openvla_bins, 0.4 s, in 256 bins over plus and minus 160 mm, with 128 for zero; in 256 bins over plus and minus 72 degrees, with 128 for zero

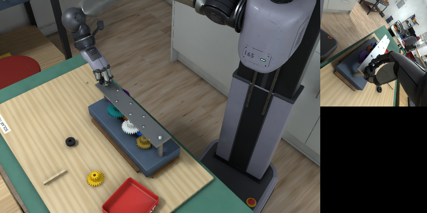R -180 -86 1057, -1 67 74, 65 57 -51, 22, tips 13 22 104, 20 57 105, 4 57 105, -8 36 47. Base. Camera 1730, 1 -68 -74

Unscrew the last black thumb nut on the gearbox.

128 129 127 128 73 67 22 128 128 128 128 128 128 128 128 128 128 128 128 128 128 128
